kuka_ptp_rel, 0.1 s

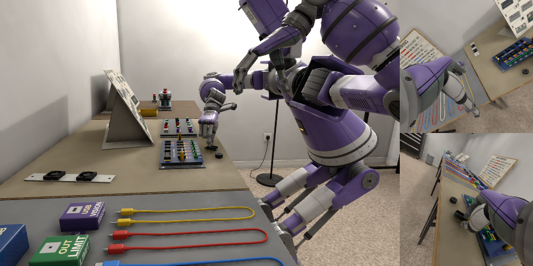R joints 120 43 -99 130 -133 33 -137, 418 53 22, 8 31 -95, 41 86 31, 0, tips 15 35 123, 16 56 124, 7 45 63, -10 43 56. L joints 147 97 -61 127 100 -100 31, 348 367 259, 0 0 -100, -100 0 0, 96, tips 15 12 123, 21 -106 124, 4 -106 125, -13 -107 122. Torso joints 280. Base. Camera 565 965 317, -11 -96 -26, -99 12 1

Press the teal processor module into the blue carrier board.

R: SET_thumb({thumb_x 0.0, thumb_y -1.5, thumb_z 0.0})
